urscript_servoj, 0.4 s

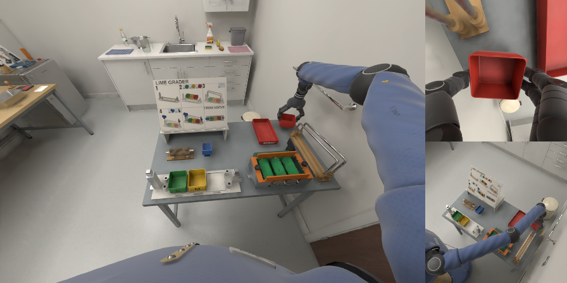R joints 93 25 -125 38 -69 27 26, 1025 -472 77, 1 0 -100, 15 99 0, 94, tips 0 -58 177, 15 58 178, -15 58 178. Torso joints 734. Base. Head 6 48. Camera 139 1 748, 67 7 -74, 10 -99 0
servoj([1.6235, 0.4411, -2.1829, 0.6653, -1.2049, 0.4790, 0.4584])
rq_move(97)
set_thumb([0.000, -0.058, 0.177])
set_index([0.015, 0.058, 0.178])
set_middle([-0.015, 0.058, 0.178])
set_torso([0.734])
set_base([0.000, 0.000, 0.0000])
set_head([0.1000, 0.8300])

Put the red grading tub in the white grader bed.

servoj([1.7557, 0.4913, -2.1801, 0.8234, -1.2797, 0.4649, 0.4584])
rq_move(122)
set_thumb([0.000, -0.040, 0.176])
set_index([0.015, 0.044, 0.178])
set_middle([-0.015, 0.044, 0.178])
set_torso([0.732])
set_head([0.0985, 0.8290])
